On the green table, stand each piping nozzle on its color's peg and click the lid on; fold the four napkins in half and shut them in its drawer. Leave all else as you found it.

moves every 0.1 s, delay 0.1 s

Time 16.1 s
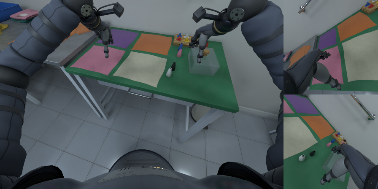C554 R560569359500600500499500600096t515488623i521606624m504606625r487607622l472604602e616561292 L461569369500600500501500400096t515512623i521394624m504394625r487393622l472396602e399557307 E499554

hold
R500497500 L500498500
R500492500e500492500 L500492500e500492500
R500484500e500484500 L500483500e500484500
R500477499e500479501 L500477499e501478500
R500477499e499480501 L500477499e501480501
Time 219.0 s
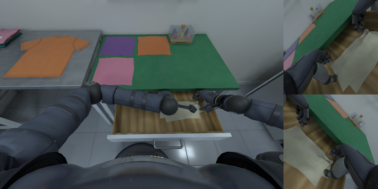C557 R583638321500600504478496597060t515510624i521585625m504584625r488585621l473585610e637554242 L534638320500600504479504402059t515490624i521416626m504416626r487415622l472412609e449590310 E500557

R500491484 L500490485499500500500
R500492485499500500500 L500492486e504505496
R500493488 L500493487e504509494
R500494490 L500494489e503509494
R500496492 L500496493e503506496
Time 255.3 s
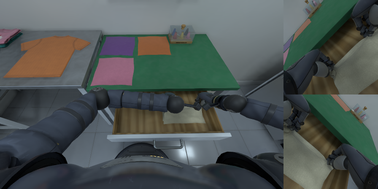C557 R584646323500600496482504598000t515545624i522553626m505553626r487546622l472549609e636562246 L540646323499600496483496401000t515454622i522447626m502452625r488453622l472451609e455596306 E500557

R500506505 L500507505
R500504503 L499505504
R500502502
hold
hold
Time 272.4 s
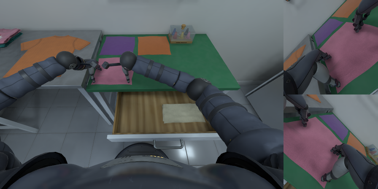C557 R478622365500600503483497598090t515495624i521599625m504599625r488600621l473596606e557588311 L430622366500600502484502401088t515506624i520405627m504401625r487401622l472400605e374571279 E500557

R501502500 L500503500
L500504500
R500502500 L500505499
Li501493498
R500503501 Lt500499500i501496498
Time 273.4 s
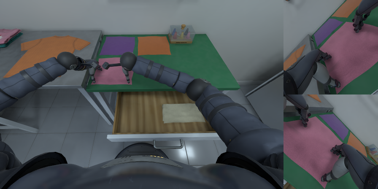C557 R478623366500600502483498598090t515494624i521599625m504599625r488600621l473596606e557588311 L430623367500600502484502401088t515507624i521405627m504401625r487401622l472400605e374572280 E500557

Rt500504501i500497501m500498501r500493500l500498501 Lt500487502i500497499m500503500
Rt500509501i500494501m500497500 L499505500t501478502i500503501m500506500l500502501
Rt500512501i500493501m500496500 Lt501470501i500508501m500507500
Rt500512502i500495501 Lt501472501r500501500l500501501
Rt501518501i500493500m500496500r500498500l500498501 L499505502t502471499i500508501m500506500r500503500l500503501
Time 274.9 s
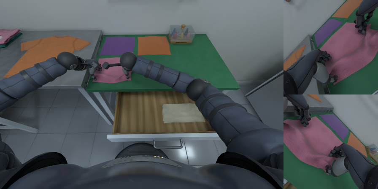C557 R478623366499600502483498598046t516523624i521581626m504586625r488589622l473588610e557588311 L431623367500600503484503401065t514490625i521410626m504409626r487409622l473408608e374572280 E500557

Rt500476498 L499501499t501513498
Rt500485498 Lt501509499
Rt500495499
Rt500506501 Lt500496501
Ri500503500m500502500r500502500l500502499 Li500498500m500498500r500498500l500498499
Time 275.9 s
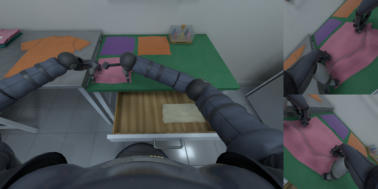C557 R477623365500600502482498598072t515502625i521589626m504590625r488588622l473589609e557588311 L430623367500600502484502401077t515502624i521410625m504409626r487411622l473412610e374572280 E500557

Rt501518500i500493500r500498500l500498500 Lt500483501i500507501m500504500r500503500
Rt501511500r500496500l500497500 Lt500479500i500509500m500505499r500504500l500502500
Rt500506499i500498499m500497500r500495500l499497500 Lt501478500i500508500m500505499r500503500l499500499
Rt500502500i500501500m500499500r500497500l500498500 Lt501480498i500507499m500505499r500504500l499501499
Rt500496500i500505500m500502500r500503500l500502500 Lt500506500i500493500m500497501r500496500l499493498
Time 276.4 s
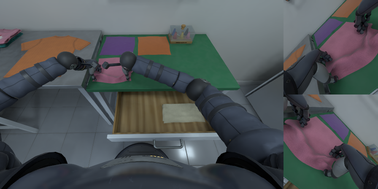C557 R477623365500600501482499598054t515513625i521581625m504584625r488583622l472585609e557588311 L430623367500600502484502401056t515488625i521419626m504415625r488415621l473416611e374572280 E500557

Rt500492500i500507500m500505500r500506500l501503500 Lt500511500i500491500m500496501l500493498
Rt500492500r500506500l500505500 Lt500515500
Rt500491499i500503500 Lt500514499l499496499
Rt499491499 Lt500513499l499497499
R500500500t499492499l500501500 L500500500t500510499
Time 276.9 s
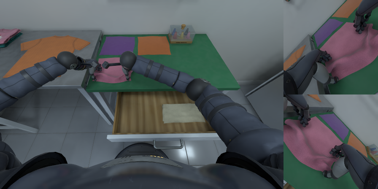C557 R477623366499600501483499598065t516508625i521588626m504588625r488589622l472590609e557588311 L430623367500600503484503401067t515494625i521412626m504412626r487411621l473411609e374572280 E500557

Rt499494500 Lt500508499
Rt500500501 Lt500502499
Rt500503500 Lt500495500
Lt500493501
Rt500503500 Lt500494501
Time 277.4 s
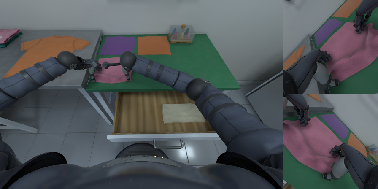C557 R478623366500600502482498598070t515504624i521589626m504589625r488589622l472591609e557588311 L431623367500600503484503401071t515498624i521412626m504412626r487411621l472409609e375572280 E500557

Rm500499500r500499500l500499500 Lt500498501m500501500r500501500l500501500
R500499500t500506500i500496500m500495500r500495500l500495500 L500499500t500495500i500504500m500505500r500505500l500506501
R500498500t500505500l500496500 L500498500l500507501
R500498501t500505500i500496500m500495500r500495500l500499499 L500498500i500504500m500505500r500505500l500506500
Rt500505500i500496500m500495500r500495500l499502498 Lt500496500i500505500m500505500r500505500l500504500
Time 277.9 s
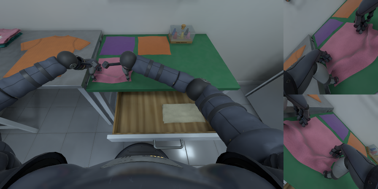C557 R478622366500600502482498598061t515509624i521585626m504584625r488585622l473583611e557588311 L431622367500600503484503401062t515492624i521415626m504416626r488415621l472416610e374572280 E500557

Ri500496500m500495500r500495500 Lt500495500m500505500r500505500l500504500
R499500500t500504500i500496500m500495500r500495500l499505498 Li500505500m500505500r500505500l500505500
R499500501t500504500i500495500m500495500r500495500l500506499 Lt500496500i500505500m500506500r500505500
Rt500504500i500495500m500495500r500495500l500505500 Lt500496500i500505500m500506500r500505500l500504500
Rt500504500i500495500m500495500r500495500 Lt500496500i500505500m500506500r500505500l500504500
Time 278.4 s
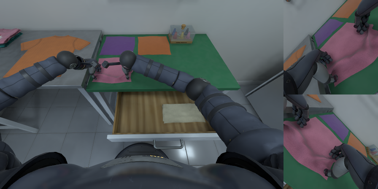C557 R477622366500600502482498598048t515515624i521579626m504576625r488577622l472589609e556587311 L430622367500600503484503401048t515487624i521422626m504424626r488423622l472422609e374572280 E500557

R500500501t500504500i500494500m500495500r500495500 Lt500495500i500505500m500506500r500505500l500504500
Rt500504500i500494500m500495500r500495500 Lt500495500i500506500m500506500r500505500l500504500
Rt500504500i500494500m500495500r500495500 Lt500495500i500506500m500506500r500505500l500505500
R500500501t500504500i500494500m500495500r500495500 Lt500495500i500506500m500506500r500505500l500505500
Rt500504500i500494500m500495500r500495500 Lt500495500i500506500m500506500r500505500l500505500
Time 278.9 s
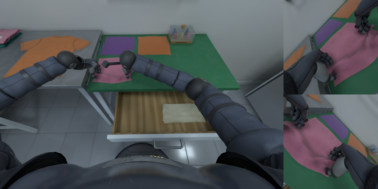C557 R477622367500600502482498598035t515519624i521570626m504569625r488569622l472591609e556587311 L430622367500600503484503401032t515480624i521431626m504434626r488431622l472429609e374572280 E500557

Rt500504500i500494500m500495500r500495500 Lt500495500i500506500m500506500r500505500l500505500
R500500501t500504500i500494500m500495500r500495500 Lt500495500i500506500m500506500r500505500l500505500
Rt500505500i500494500m500495500r500495500 Lt500495500i500506500m500506500r500505500l500506500
R500500501t500505500i500494500m500495500r500495500 Lt500495500i500506500m500506500r500505500l500506500
Rt500505500i500493500m500495500r500495500 Lt500495500i500506500m500506500r500505500l500506500
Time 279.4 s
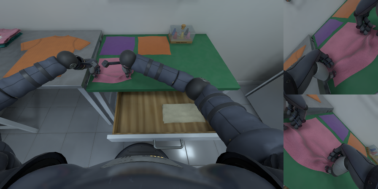C557 R477622367500600502482498598019t515526625i521560626m504560625r488561622l472591609e556587311 L431622367500600503484503401014t515472625i521441626m504444626r488439622l472439609e374572280 E500557

Rt500505500i500493500m500495500r500495500 Lt500495500i500506500m500506500r500505500l500506500
Rt500505500i500493500m500494500r500494500 Lt500494500i500507500m500506500r500505500l500506500
Rt500505500i500493499m500494500r500494500 Lt500494500i500507499m500506499r500505500l500506500
Rt499505500i500493498m500494500r500494500 Lt500494500i500507498r500505500l501506500
Rt499505500m500494500r500494500 Lt500494500r500505500l501505500
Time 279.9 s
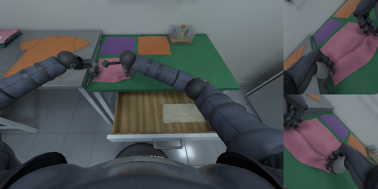C557 R477622367500600502482498598003t515533625i521550625m504552626r488552622l472591609e556587311 L431622367500600503484503401000t515465625i521450626m504452626r488447622l472448610e374572280 E500557

Rt500506500m500494500r500495500 Lt500492499r500505500
Rt500507499m500496499 Lt500487496i499505498m500504498r500505500
Rt500505499i500499500m500499499 Lt502472488i498515494m501509495
Rt502520493i499490496m500495497l500499500 Lt505459478i497523489m501513493
Rt504534484i498482492m501491495l500498501 Lt505457475i497524487m501513492
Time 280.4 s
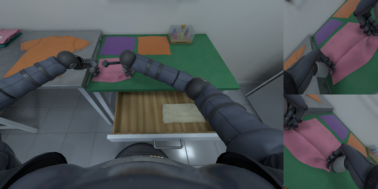C557 R477622367500600502482498598000t515536625i522550626m504547625r488547622l472590609e556587311 L430622367500600503484503401000t516463625i522450625m505452626r487453622l473451610e374572280 E500557

Rt506542476i497477488m501488493l500497501
Ri497477488 Li496524487
R500501501t506536479 Lm501510494
hold
Rt506535479
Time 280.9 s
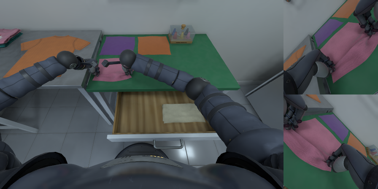C557 R477622367500600502482498598000t514545622i521547625m505547626r488547622l472587610e556587311 L430622367500600503484503401000t517461624i522449626m504455624r488453622l473451610e374572280 E500557

hold
Rt507531481
Rt507532481
R500498499 L500498500
R500496499 L500496499
R501493499i497478488 L501493499
R501491499 L501491498
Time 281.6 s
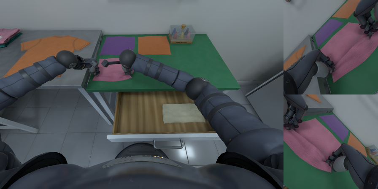C557 R477621367500600502482498598000t514546622i521548625m505546625r488547622l472587610e556587311 L431621367500600503484503401000t517461624i522449626m505455624r488453622l473451610e374571279 E500557

R501489498 L500489498
R500488498 L500488498499500500500
R500488498 L501488498
R501488498 L501489497
R501492498t506529483i498482490m500493494r500504500l500501500 L501492498
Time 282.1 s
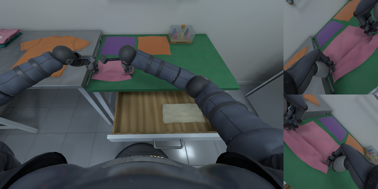C557 R477616366500600502482498598000t514546622i521548625m505546625r488547622l472587610e556585312 L431616366500600502484502401000t517461624i522449626m505455624r488453622l473451610e374569280 E500557

Rt505523487i499486493m499496496
Rt503518489i499489494m499497497l501501500
Rt503509494i502492497m499499499l501501499
Rt502502497i502495498m500501500l501502499
R500500501t500494500i499503501m499505501r499505501l500501500
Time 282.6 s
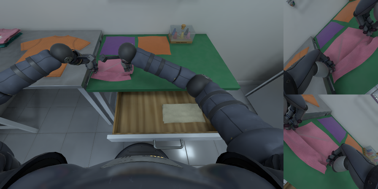C557 R478614366500600502482498598000t514548620i524548625m503549625r488551622l473588609e556584312 L431614365500600502484502401000t517461624i522449626m505455624r488453622l473451610e374569279 E500557

R500501503t499479503i500518504m499521504r499514501l500498501
R500502504t499466503i501532502m499531503r499525501l499498500
R500502504t500468503i502529501m500524502r500522500l501492501
R500502504t501481501i499518499m502514499l500496500
R500502504i498507498m502506498r501509498l500499500
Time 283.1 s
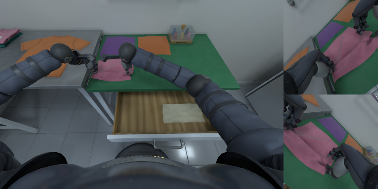C557 R478615367500600501482498598043t513518623i524576628m501576628r487573623l472586610e556584312 L431614365500600502484502401000t517461624i522449626m505455624r488453622l473451610e374569279 E500557

R500503504t501499500l500501499
R500503504i499500499
R500504504499500500500t501501501r500501500
R500504503i499499500
R501504502t501501501m501499500
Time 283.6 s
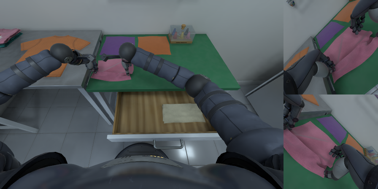C557 R477616370500600501482499598056t514511623i522582626m503582626r488582621l472584609e555584312 L431614365500600502484502401000t517461624i522449626m505455624r488453622l473451610e374569280 E500557

R501504502
R500505502m500499499
R500505500
R500505500
R500505500
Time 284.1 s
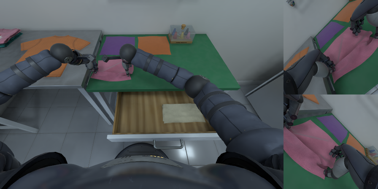C557 R478619370500600501482499598054t515512624i521582626m504581625r488582621l472584609e555585312 L431614365500600502484502401000t517461624i522449626m505455624r488453622l473451610e374569279 E500557

R500505500
R500505500
R500504501
R500503500
R501502500
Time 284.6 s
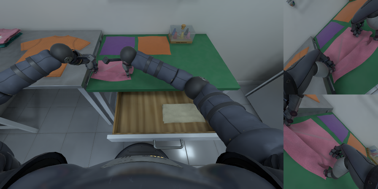C557 R477621371500600501482499598054t515512624i521582626m504581625r488582621l472584609e555586311 L431614365500600502484502401000t517461624i522449626m505455624r488453622l473451610e374569279 E500557

hold
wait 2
R500500500
R500501500
R500502500
R500502500
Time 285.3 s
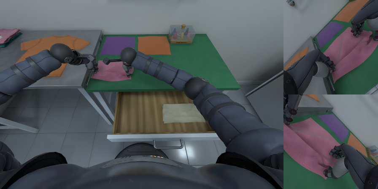C557 R478622371500600501482499598054t515512624i521582626m504581625r488582621l472584609e555586311 L431614365500600502484502401000t517461624i522449626m505455624r488453622l473451610e374569279 E500557

R500502499
hold
R500502500
hold
R500503500
Rt501500500
Ri500500499
hold
Rt501505500i500495500m500495500r500495500l500494500
R500503499
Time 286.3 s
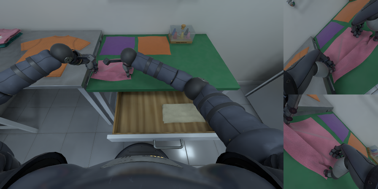C557 R478623371500600501482499598054t514512624i521581625m504581625r488582621l472584609e554587311 L431614365500600502484502401000t517461624i522449626m505455624r488453622l473451610e374569280 E500557

R500504498i500495500r500495500l500494500
R501504498t501505500i500495500m500496500r500495500l500494500
R501503498i500495500m500496500r500495500l500494500
R501504498t501505500i500495500m500496500r500495500l500494500
Ri500495500m500496500r500495500l500494500
